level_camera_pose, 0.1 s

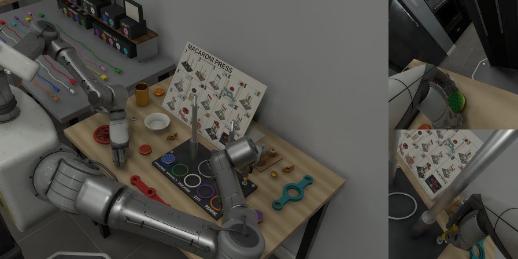R 192 1018 923, 6 100 2, 41 -4 91, 6, tips 16 38 134, 26 59 135, 6 60 136, -11 47 60. L -262 1093 1052, 0 100 0, -22 1 98, 45, tips 13 -18 134, 26 -80 135, 7 -80 135, -11 -44 71. Base. Camera 1869, 1 67 74, 100 -2 0
R548755481506600502541496591006t500500500i500500500m500500500r500500500 L434773513500600500478501598045t500500500i500500500m500500500r500500500 B500500500

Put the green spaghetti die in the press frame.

R548755481506600502541496591000t497520493i498491496m500488494r500499500 L434773513500600500478500598029t500499500i500504500m500503500
